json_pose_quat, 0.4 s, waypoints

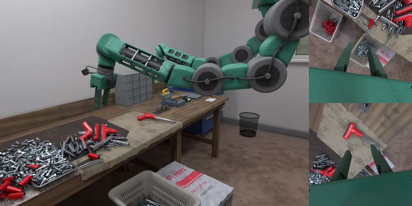R 661 -416 274, 18 -12 -98, -81 -58 -8, 54. L 637 286 304, 26 0 -97, -2 -100 0, 42. Base. Camera 116 963 531, 37 -89 -26, -93 -38 -3
{"right": {"position": [0.661, -0.416, 0.274], "rotation": [0.012, 0.881, -0.461, 0.108], "gripper": 0.054}, "left": {"position": [0.637, 0.286, 0.304], "rotation": [0.000, -0.991, 0.008, -0.130], "gripper": 0.042}, "base": [0.000, 0.000, 0.000]}

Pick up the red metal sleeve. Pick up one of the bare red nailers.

{"right": {"position": [0.693, -0.422, 0.297], "rotation": [0.012, 0.961, -0.248, 0.120], "gripper": 0.053}, "left": {"position": [0.686, 0.246, 0.308], "rotation": [-0.002, -0.987, 0.009, -0.158]}}
